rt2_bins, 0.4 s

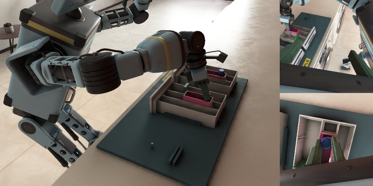R 643 -267 100, 34 -1 -94, -2 -100 0, 22. L 374 91 342, -7 -84 -54, -95 21 -21, 110. Base. Camera 488 -1032 593, -9 84 -54, 100 8 -3

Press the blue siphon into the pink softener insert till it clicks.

0 127 128 121 128 125 128 224 128 128 128 128 128 128 0 128 128 128
